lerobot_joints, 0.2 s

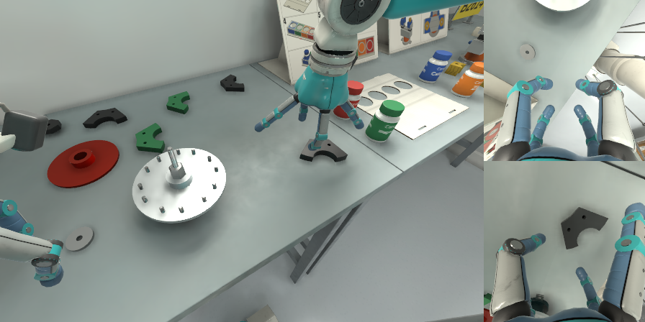R joints 40 63 -62 115 -119 78 85, 370 -308 67, 4 -2 -100, -90 44 -4, 68, tips 0 -45 123, 96 0 108, 0 36 124, -97 0 108. L joints 77 39 -93 128 -110 75 2, 281 113 129, 0 0 -100, -25 -97 0, 50, tips 0 31 123, 32 0 123, 0 -32 123, -31 0 123. Torso joints 587. Base. Head -29 47. Camera 146 -38 331, 60 -33 -73, -48 -88 0
{"right_j1.pos": 39.5, "right_j2.pos": 62.9, "right_j3.pos": -62.4, "right_j4.pos": 114.6, "right_j5.pos": -118.8, "right_j6.pos": 77.7, "right_j7.pos": 85.5, "right_grip.pos": 54, "right_thumb_x.pos": 0.0, "right_thumb_y.pos": -44.9, "right_thumb_z.pos": 123.3, "right_index_x.pos": 96.2, "right_index_y.pos": 0.0, "right_index_z.pos": 108.4, "right_middle_x.pos": 0.0, "right_middle_y.pos": 36.1, "right_middle_z.pos": 123.5, "right_ring_x.pos": -96.5, "right_ring_y.pos": 0.0, "right_ring_z.pos": 108.3, "left_j1.pos": 76.6, "left_j2.pos": 39.1, "left_j3.pos": -93.0, "left_j4.pos": 127.5, "left_j5.pos": -109.5, "left_j6.pos": 75.0, "left_j7.pos": 2.1, "left_grip.pos": 39, "left_thumb_x.pos": 0.0, "left_thumb_y.pos": 31.5, "left_thumb_z.pos": 122.8, "left_index_x.pos": 31.9, "left_index_y.pos": 0.0, "left_index_z.pos": 122.9, "left_middle_x.pos": 0.0, "left_middle_y.pos": -31.6, "left_middle_z.pos": 122.7, "left_ring_x.pos": -31.5, "left_ring_y.pos": 0.0, "left_ring_z.pos": 122.9, "t1.pos": 586.9, "forward.pos": 0.0, "left.pos": 0.0, "turn_left.pos": 0.0, "pan.pos": -28.7, "tilt.pos": 46.9}

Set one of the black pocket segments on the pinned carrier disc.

{"right_j1.pos": 36.6, "right_j2.pos": 65.9, "right_j3.pos": -62.8, "right_j4.pos": 112.2, "right_j5.pos": -119.5, "right_j6.pos": 72.7, "right_j7.pos": 78.7, "right_grip.pos": 44, "right_thumb_x.pos": 0.0, "right_thumb_y.pos": -33.9, "right_thumb_z.pos": 123.3, "right_index_x.pos": 96.5, "right_index_y.pos": 0.0, "right_index_z.pos": 108.2, "right_middle_x.pos": 0.0, "right_middle_y.pos": 32.1, "right_middle_z.pos": 123.5, "right_ring_x.pos": -96.6, "right_ring_y.pos": 0.0, "right_ring_z.pos": 108.3, "left_j1.pos": 76.6, "left_j2.pos": 39.1, "left_j3.pos": -93.0, "left_j4.pos": 127.5, "left_j5.pos": -109.5, "left_j6.pos": 75.0, "left_j7.pos": 2.1, "left_grip.pos": 40, "left_thumb_x.pos": 0.0, "left_thumb_y.pos": 31.0, "left_thumb_z.pos": 122.7, "left_index_x.pos": 32.0, "left_index_y.pos": 0.0, "left_index_z.pos": 122.8, "left_middle_x.pos": 0.0, "left_middle_y.pos": -30.9, "left_middle_z.pos": 122.6, "left_ring_x.pos": -31.6, "left_ring_y.pos": 0.0, "left_ring_z.pos": 122.8, "t1.pos": 586.9, "forward.pos": 0.0, "left.pos": 0.0, "turn_left.pos": 0.0, "pan.pos": -28.7, "tilt.pos": 46.9}
